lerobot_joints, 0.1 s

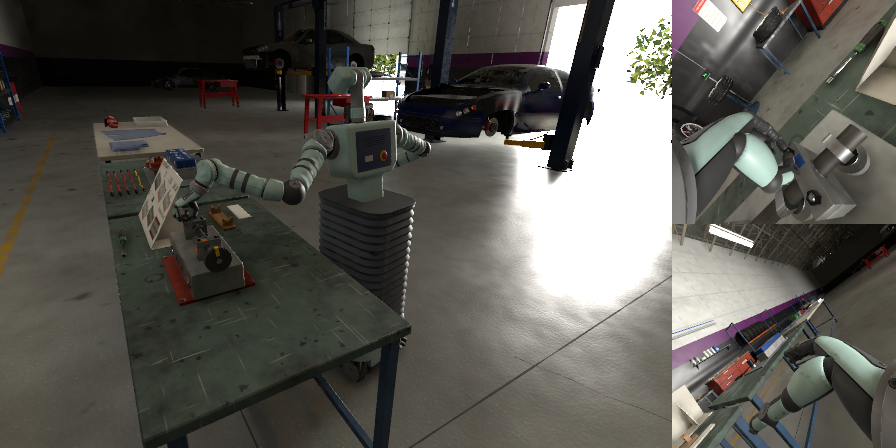R joints -6 73 -23 111 23 35 97, 401 -275 150, 21 98 -5, 98 -20 9, 81, tips 13 -10 103, 18 89 104, 3 90 105. L joints -34 51 65 91 72 -92 60, 117 778 166, 0 -1 -100, -22 -97 1, 0, tips 16 -30 90, 15 -48 92, 5 -37 58. Torso joints 228. Base. Camera -1099 1230 666, 66 -64 -38, -69 -72 2
{"right_j1.pos": -6.3, "right_j2.pos": 73.2, "right_j3.pos": -23.4, "right_j4.pos": 111.4, "right_j5.pos": 23.4, "right_j6.pos": 35.1, "right_j7.pos": 97.4, "right_grip.pos": 100, "right_thumb_x.pos": 12.6, "right_thumb_y.pos": -10.3, "right_thumb_z.pos": 103.3, "right_index_x.pos": 17.8, "right_index_y.pos": 89.0, "right_index_z.pos": 104.3, "right_middle_x.pos": 3.4, "right_middle_y.pos": 89.6, "right_middle_z.pos": 105.3, "left_j1.pos": -34.5, "left_j2.pos": 50.8, "left_j3.pos": 64.9, "left_j4.pos": 91.3, "left_j5.pos": 71.6, "left_j6.pos": -91.6, "left_j7.pos": 60.2, "left_grip.pos": 0, "left_thumb_x.pos": 16.1, "left_thumb_y.pos": -30.2, "left_thumb_z.pos": 89.6, "left_index_x.pos": 15.4, "left_index_y.pos": -48.2, "left_index_z.pos": 91.6, "left_middle_x.pos": 5.2, "left_middle_y.pos": -36.6, "left_middle_z.pos": 57.7, "t1.pos": 227.7, "forward.pos": 0.0, "left.pos": 0.0, "turn_left.pos": 0.0}

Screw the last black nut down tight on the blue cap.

{"right_j1.pos": -6.3, "right_j2.pos": 73.2, "right_j3.pos": -23.5, "right_j4.pos": 111.3, "right_j5.pos": 23.4, "right_j6.pos": 35.1, "right_j7.pos": 97.5, "right_grip.pos": 100, "right_thumb_x.pos": 12.6, "right_thumb_y.pos": -10.3, "right_thumb_z.pos": 103.3, "right_index_x.pos": 17.8, "right_index_y.pos": 89.0, "right_index_z.pos": 104.3, "right_middle_x.pos": 3.4, "right_middle_y.pos": 89.6, "right_middle_z.pos": 105.3, "left_j1.pos": -34.9, "left_j2.pos": 50.2, "left_j3.pos": 67.1, "left_j4.pos": 88.1, "left_j5.pos": 78.4, "left_j6.pos": -85.8, "left_j7.pos": 40.2, "left_grip.pos": 0, "left_thumb_x.pos": 17.5, "left_thumb_y.pos": -49.6, "left_thumb_z.pos": 75.8, "left_index_x.pos": 20.3, "left_index_y.pos": -29.1, "left_index_z.pos": 76.4, "left_middle_x.pos": 5.2, "left_middle_y.pos": -36.5, "left_middle_z.pos": 55.6, "t1.pos": 227.7, "forward.pos": 0.1, "left.pos": 0.0, "turn_left.pos": 0.0}
